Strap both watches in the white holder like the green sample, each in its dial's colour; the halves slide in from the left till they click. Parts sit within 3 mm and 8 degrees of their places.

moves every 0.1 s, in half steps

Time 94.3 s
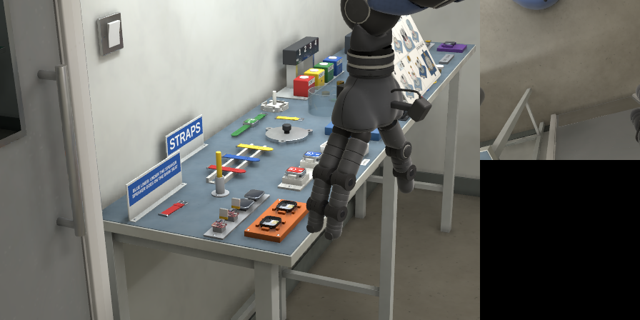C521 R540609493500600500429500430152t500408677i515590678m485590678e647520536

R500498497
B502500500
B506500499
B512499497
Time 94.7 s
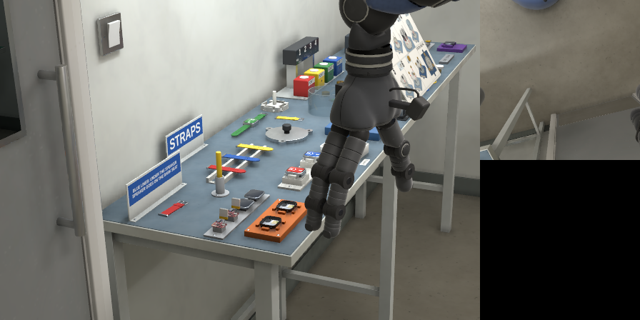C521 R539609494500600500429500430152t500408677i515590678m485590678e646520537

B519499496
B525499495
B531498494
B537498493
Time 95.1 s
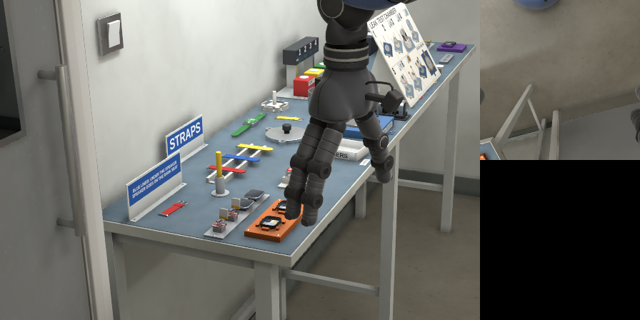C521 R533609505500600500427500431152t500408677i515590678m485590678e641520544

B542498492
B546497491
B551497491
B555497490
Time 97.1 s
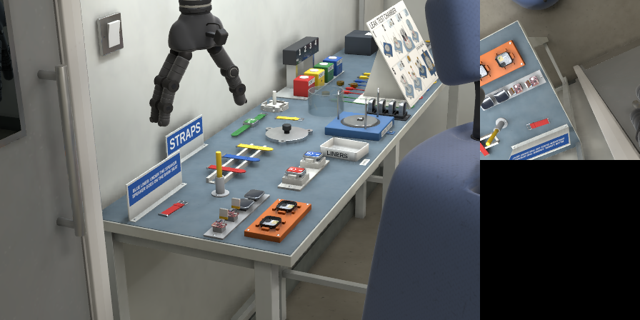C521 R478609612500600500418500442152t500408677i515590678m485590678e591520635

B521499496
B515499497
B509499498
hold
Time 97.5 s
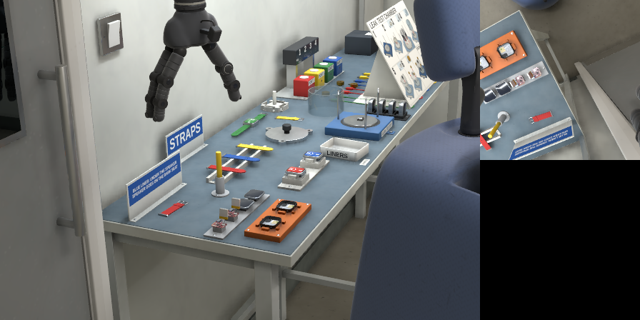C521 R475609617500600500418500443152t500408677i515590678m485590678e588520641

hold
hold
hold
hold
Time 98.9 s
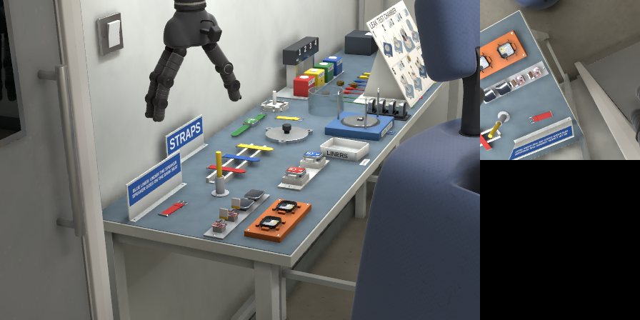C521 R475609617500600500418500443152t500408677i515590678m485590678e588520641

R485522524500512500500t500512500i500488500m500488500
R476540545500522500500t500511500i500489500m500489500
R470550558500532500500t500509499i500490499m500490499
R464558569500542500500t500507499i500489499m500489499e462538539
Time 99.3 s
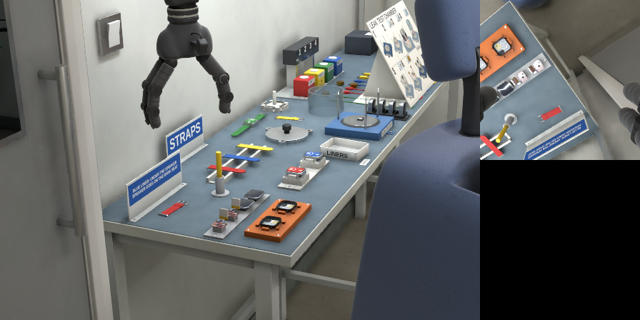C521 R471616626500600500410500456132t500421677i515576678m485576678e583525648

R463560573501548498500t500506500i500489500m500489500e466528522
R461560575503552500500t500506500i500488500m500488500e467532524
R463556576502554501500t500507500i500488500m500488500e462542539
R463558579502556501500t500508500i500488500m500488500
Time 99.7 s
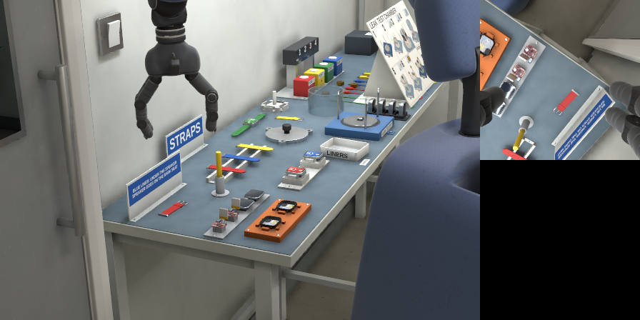C521 R462631644501600499400501496106t500431677i515560678m485560678e576533654

R465558580502556501500t500508500i500495500m500495500
R465560580503554500500t500509500i500495500m500495500
R466558578503550500500t500509500e462556539
R470554571502542501500t500498500i500499500m500499500e468550533
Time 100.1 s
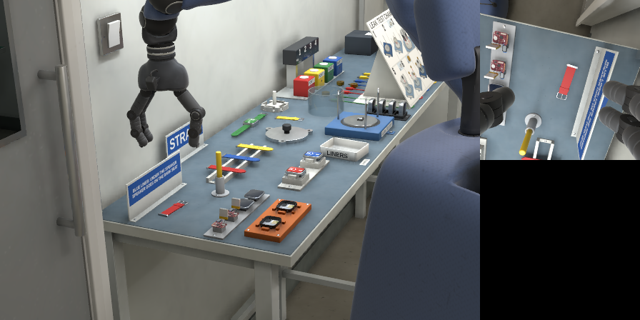C521 R455643662501600499406501534090t500441677i515554678m485554678e568544663

R476548560502534501500t500504500i500493500m500493500
R481538544502524501500t500502500i500499500m500499500
R487530531502516501500t500505500
R493514515502508501500t500503500i500499500m500499500
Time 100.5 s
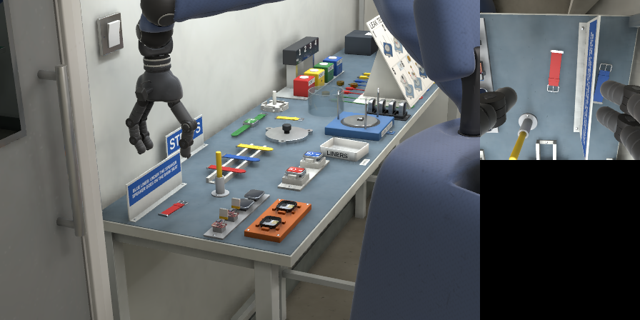C521 R452650670500600499412501548086t500443677i515552678m485552678e564552669

R497504503t500511500i500492500m500492500
Rt500502500i500501500m500501500
hold
hold
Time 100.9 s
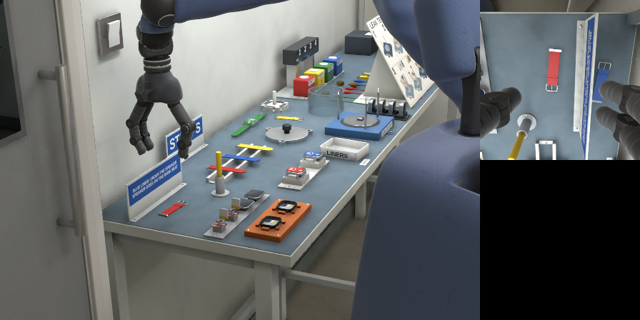C521 R452651671500600500413500549082t500447677i515551678m485551678e564552669

hold
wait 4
R498496496
hold
R499496494
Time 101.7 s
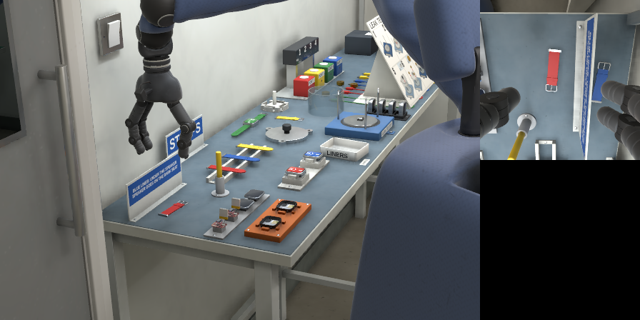C521 R452651671500600500413500549084t500446677i515552678m485552678e564552669

hold
hold
R514516496
R528540492
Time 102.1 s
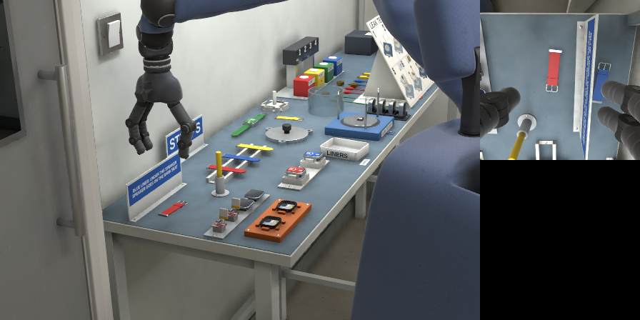C521 R452652671500600500413500549084t500446677i515552678m485552678e564553670

R546568489e526526550
R554588488e530534558
R549598488
R532596493500500500500
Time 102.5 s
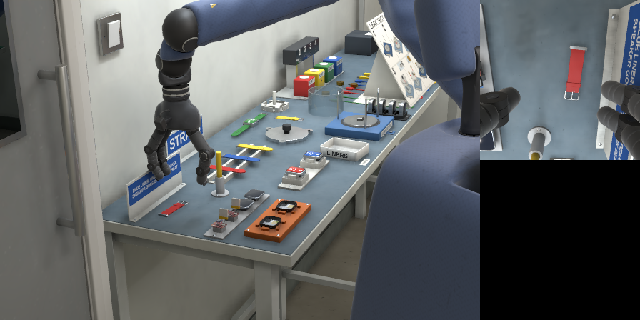C521 R462669669500600500413500549084t500446677i515552678m485552678e571559681

R515580494
R505558494e489532517
R501528496e491514505
Re493508502
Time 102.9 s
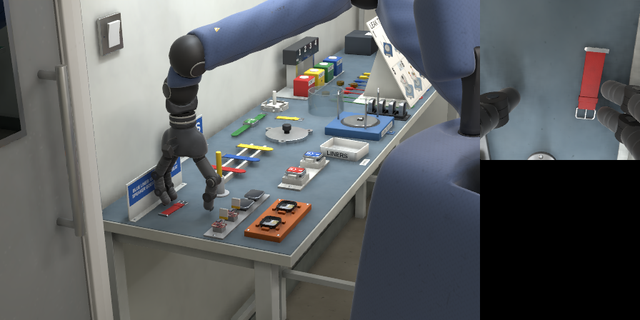C521 R464682668500600500413500549084t500446677i515552678m485552678e570565686

hold
hold
hold
hold
R500500497
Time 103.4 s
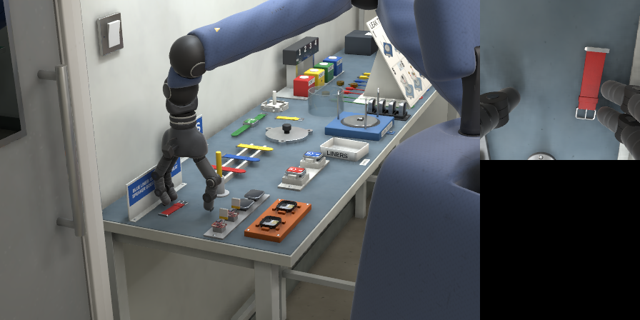C521 R464682669500600500413500549084t500446677i515552678m485552678e570566686

R498504499
R498508499
R497510497
R497510497
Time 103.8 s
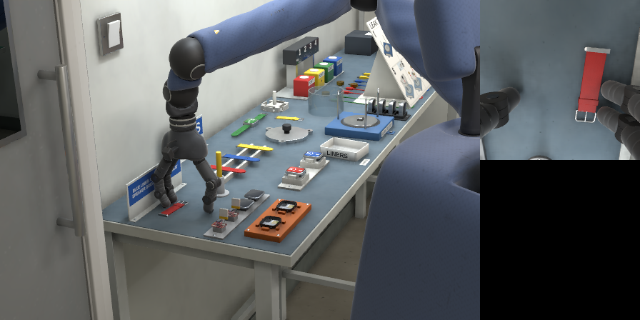C521 R464684669500600500413500549084t500446677i515552678m485552678e569567686

R498508499
R500498497
hold
hold
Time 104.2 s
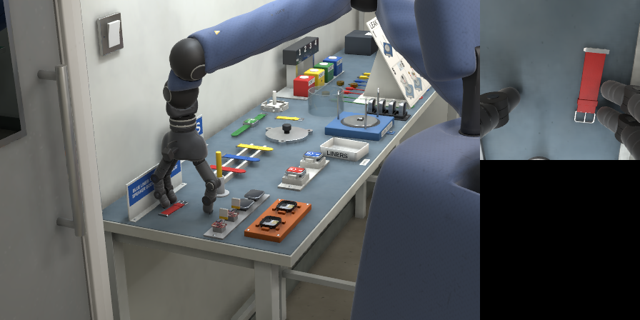C521 R464684669500600500413500549084t500446677i515552678m485552678e569567687

hold
hold
Ri500501500
R504498498501494498500m500501500
R511498499501486498500
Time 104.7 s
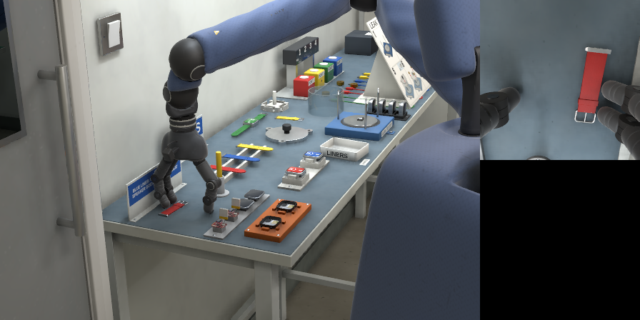C521 R464684669500600500411500546085t500446677i515553678m485553678e569567686

R518498500500476500500
R523498501498470499500
R524498502498468499500
R523498501500466500500
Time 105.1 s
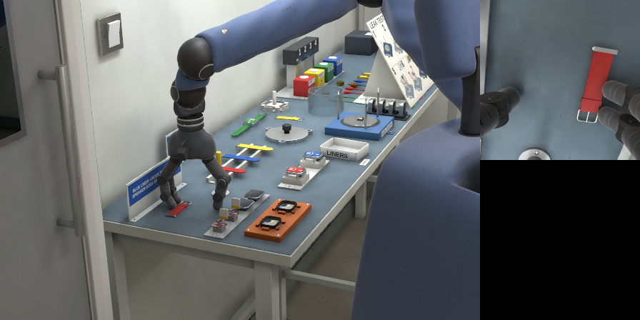C521 R469684669500600500404500526085t500446677i515554678m485553678e573565687

R521500499500468500500i500499500
R518500500501472498500m500499500
R513500500501480498500
hold
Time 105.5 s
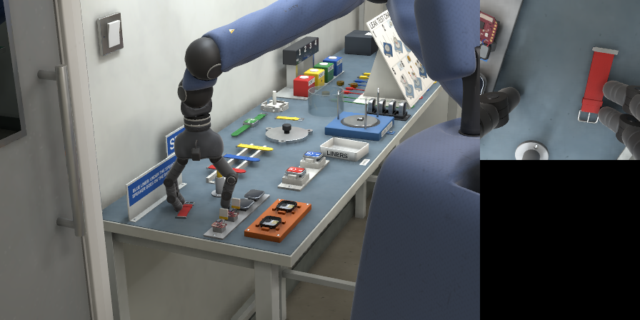C521 R472684670500600501400500509085t500446677i515554678m485554678e576563688

hold
Ri500498501
Ri500497501
R500496497t500508497i500491499m500491498
R498492499t500512491i500488494m500488492
R495488496t500512489i500488491m500488489
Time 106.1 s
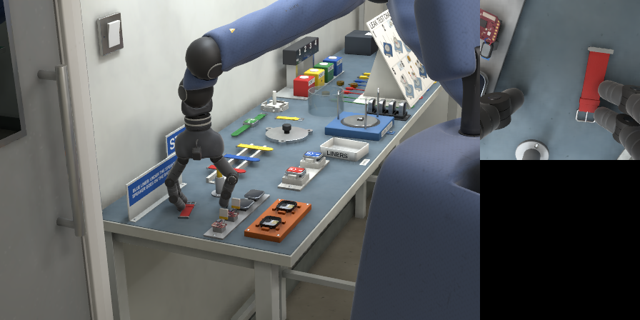C521 R472684670500600500400500509076t500451675i515549677m485548677e576562688

R489486494t500513485i500487484m500487485
R485488490t500510489i500489487m500489489
R481490489498502499500t500507494i500490492m500489494
R477492486498504499500i500491497m500491498e477502486
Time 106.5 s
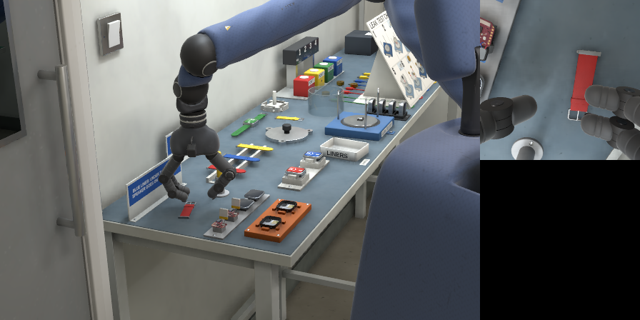C521 R470682669501600500400501509041t500467659i515531661m485530660e574562686

R473494485500508500500t500502500i500494500m500495500
R473498485502508501500t500503500i500495500m500495500
R476502485500508500500t500506500i500495500m500496500
R481506489500508500500t500503499i500499499m500499499
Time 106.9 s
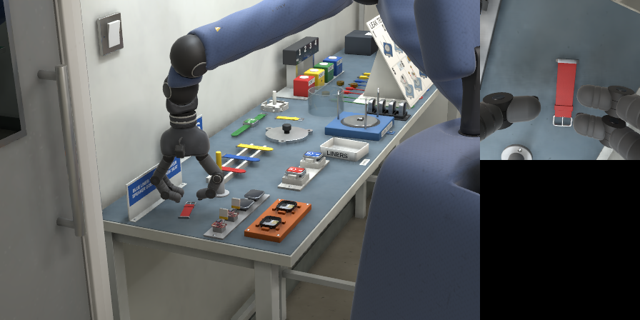C521 R464682666501600500401501515030t500471659i515524660m485523660e569563683

R486508491t500507497i500496498m500496498
R492510494500504500500t500504500i500499500m500499500
R495512496t500503499i500496499m500496499
R497512497t500500502i500500501m500501501
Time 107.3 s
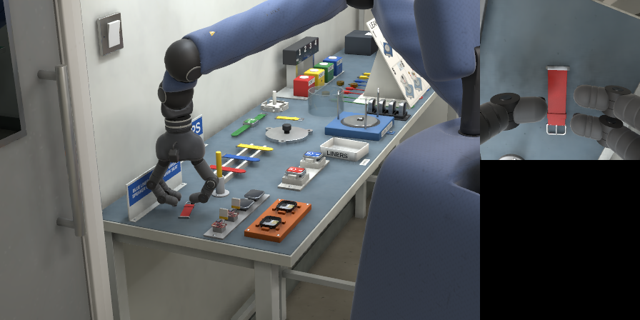C521 R462684665501600499402501518022t500477657i515521659m485521659e567565683

R500510497t500503499i500497499m500497499
R500506497t500500501i500501501m500502501
hold
Rm500502501
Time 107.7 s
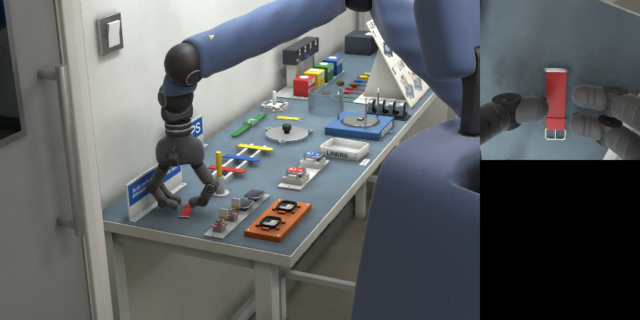C521 R462686665501600499402501518021t500478658i515521660m485521660e566566684

hold
R500498497
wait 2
R500500497500498500500
R503502497502496501500
R505504497502496501500
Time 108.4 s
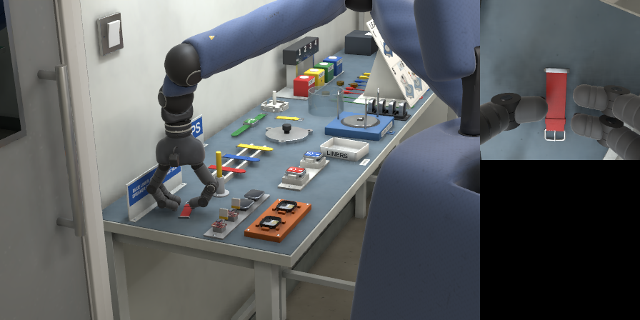C521 R462686665501600500401501516022t500477658i515521660m485522660e566566684

R507506495500494500500
R505506497
R503506497
R500506497e497502500
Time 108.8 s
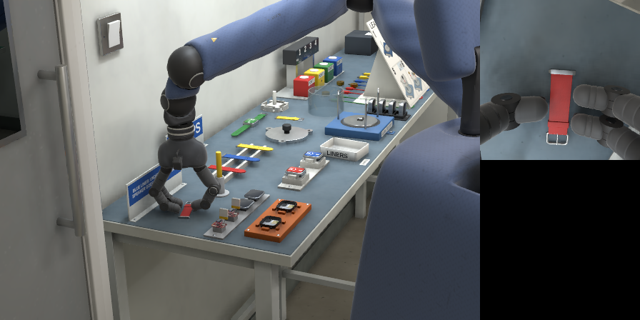C521 R463688665501600500401501514022t500477658i515521660m485522660e567567685

R500506497
R500504497
R500504497
R500504497
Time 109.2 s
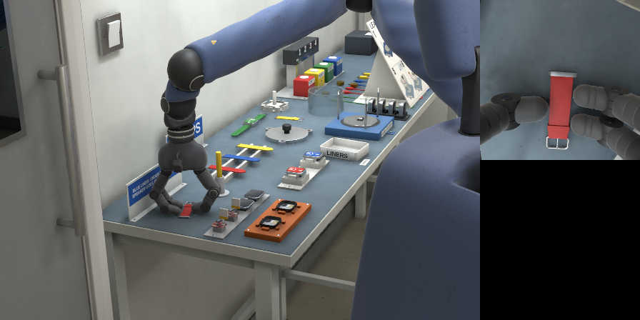C521 R463689665501600500401501514022t500477658i515521660m485521660e566567684

R500498497
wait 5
Rt500505500i500496500m500496500
Ri500495500
Rt500505500m500495500
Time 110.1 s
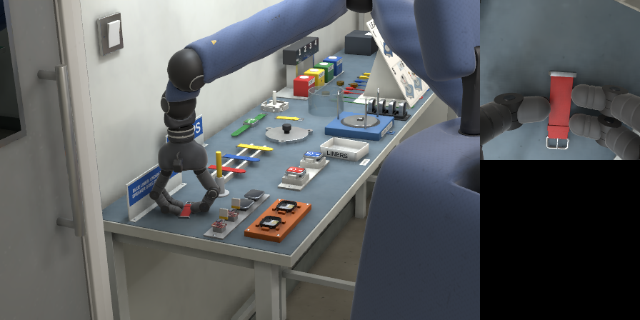C521 R463689665501600500401501514018t500479658i515520660m485520660e566567685

Rt500503500i500495500m500496500
Rt500498500i500500501m500501500
Rt500502498i500497499m500498499
Rt500504497i500496497m500497498
Rt500502499i500498499m500498500
R501490498500498500500t500503499i500497499m500497499
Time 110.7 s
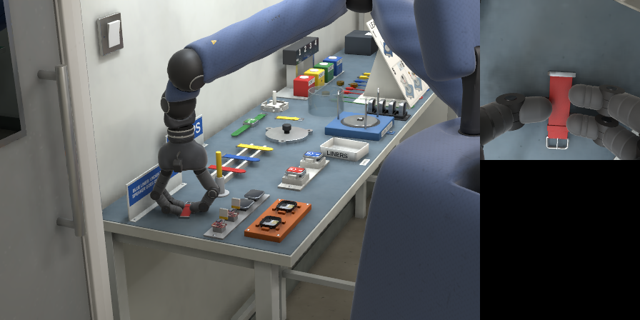C521 R463689665501600500401501514014t500481658i515517660m485517660e566567685

R503468500500494500500
R509442505502488501500t500504498i500496499
R518418513502476501500e534450484
R533408522500466500500t500506497i500495498m500496498e548438480
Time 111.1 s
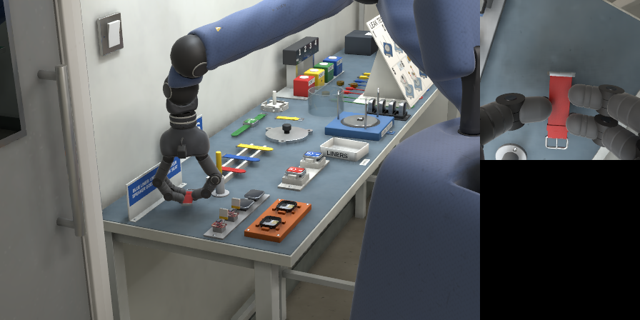C521 R465679667500600500400500504014t500481659i515517660m485517660e571560683

R547408534498458499500e559436482
R559416544500452500500
R570430550500446500500t500507496i500494497m500494498
R576450555501446498500e577456499
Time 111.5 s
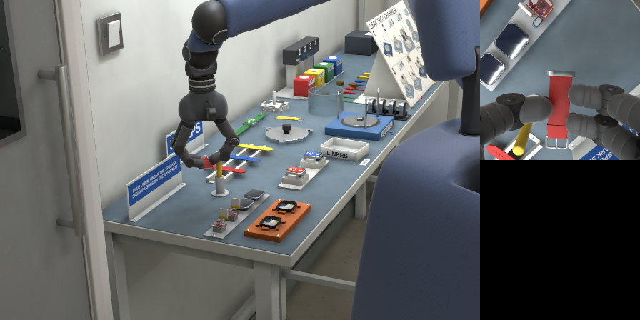C521 R477662675499600500404499471014t500481659i515517660m485517660e587547680

R582476561500444497500t500508495i500493497e576466503
R584500562500444497500t500509495m500493497e571480512
R584526559500444500500e567494522
R580546556500448500500
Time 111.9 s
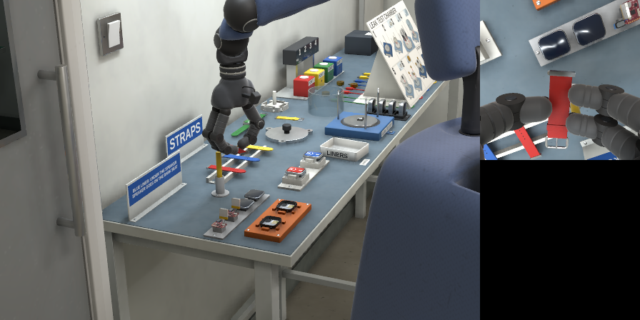C521 R495661688500600500424500435013t500481659i515517660m485517660e603542682

R576560553501450498500t500511494i500491496m500492496e556534552
R568564546501454498500e550554565
R553566536500462500500e540564567
R538558526500472500500t500512493i500490495m500491495e526552550
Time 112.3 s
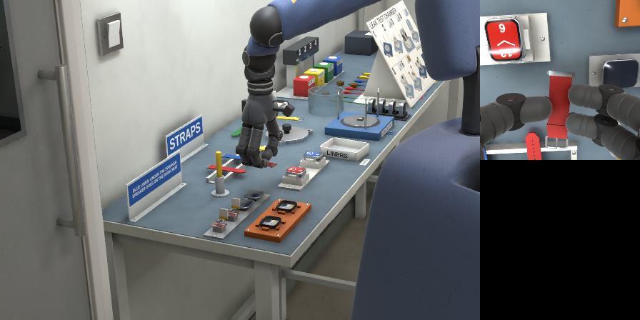C521 R509675699499600500448499414013t500481659i515517661m485517660e615551694

R524548512501482498500e508536530
R510532503503490500500
hold
R500502497500498500500
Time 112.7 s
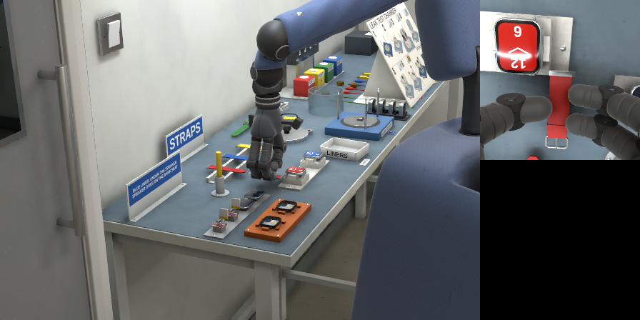C521 R512683701500600500457500410013t500481659i515517661m485517660e616556698

hold
hold
hold
R501496498501500498500
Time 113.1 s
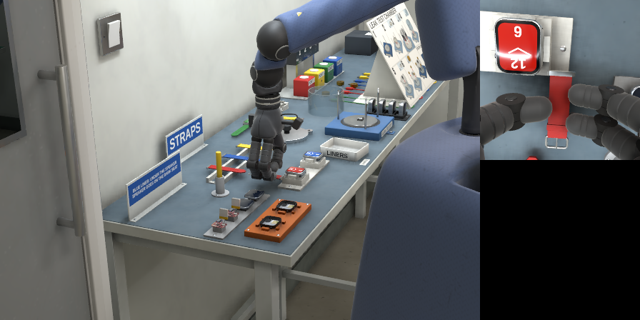C521 R512683701500600500457500410013t500481659i515517661m485517660e616556698

R504494501504502495500
R506494502504502495500
R503496503
R503498505501500498500
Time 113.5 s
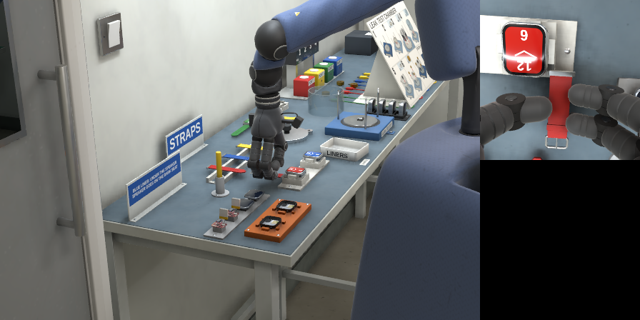C521 R513682702502600501456502410013t500481659i515517661m485517660e615555697

R503498505e501512508
R503498505e506520515
R504498508e509524520
R504498508e507522519
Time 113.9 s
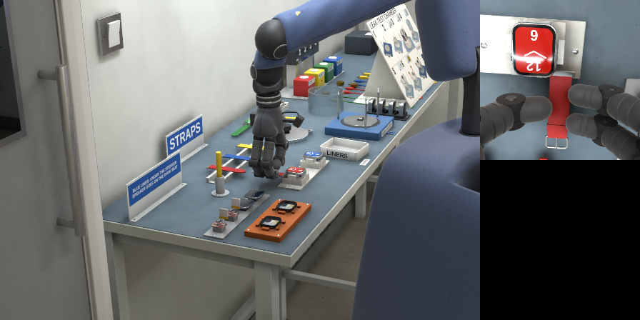C521 R514682704502600502456502410013t500481659i515517661m485517660e616557699

R505498507
R505496507
R504496508
R504498508
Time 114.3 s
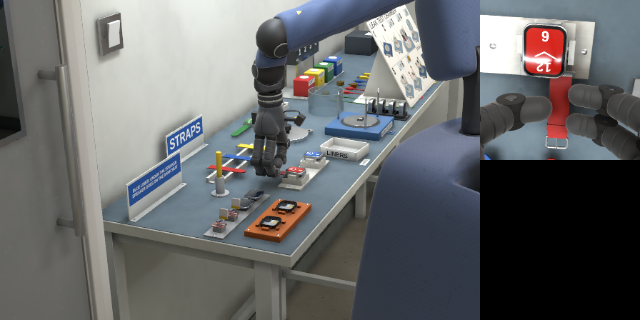C521 R515682706502600502456503410013t500481659i515517661m485517660e617559700

R505498509
R506498508
R505496507
R505496507
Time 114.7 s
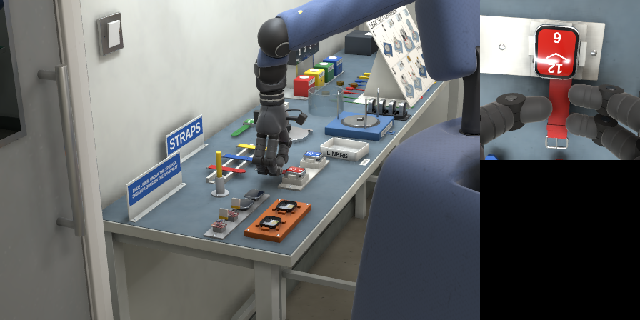C521 R516682708502600502456503410013t500481659i515517661m485517660e618559701

R504498508
R504498508
hold
R498498496
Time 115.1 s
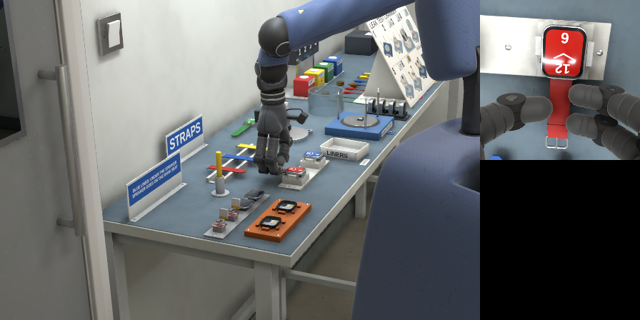C521 R517682709503600502456503410013t500481659i515517661m485517660e619559701

R498498496
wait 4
Rt500509495i500493497m500493497
Rt500503498i500498499m500498499
Rt500499500i500501500m500501500
Rt500497500i500503500m500503500
Rt500496500i500504500m500504500
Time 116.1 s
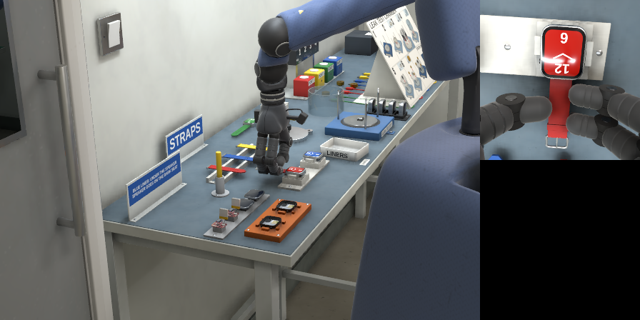C521 R517682709503600502456503410015t500480659i515518660m485518660e619559701

Rt500493500i500507500m500507500
Rm500505500
hold
Rt500499500
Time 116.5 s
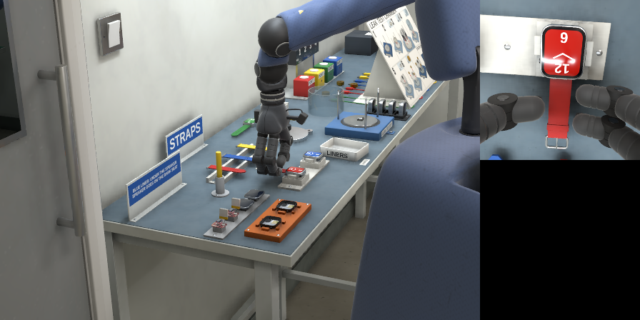C521 R517682709503600502456503410027t500474659i515524661m485524660e619559701

hold
R500494497502498501500
R498482499502486501500
R496470499500472500500
R490460502500450500500
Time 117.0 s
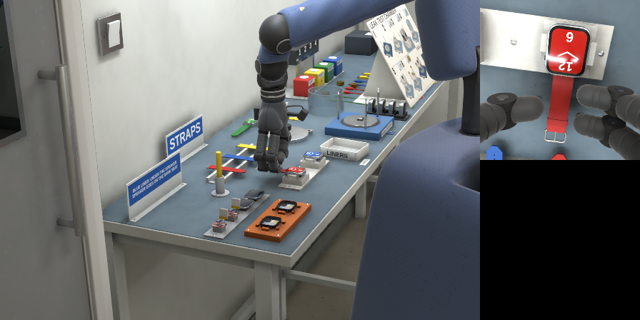C521 R517680709502600502462503407028t500474659i515525661m485524660e620557700

R483460504500432500500e495490491
R475464511500420500500e488498495
R470472511498416499500e476492491
R464480512498412499500e468482482
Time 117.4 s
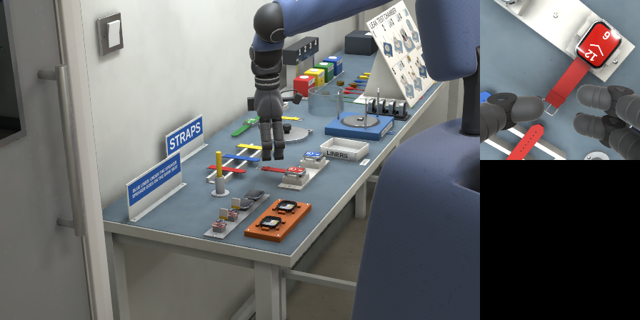C521 R512673712501600502519502402028t500474659i515525661m485524660e617555697

R461486512500408500500e464480478
R460492511499404502500e461484475
R461496512499402502500e459484474
R461500509500402500500
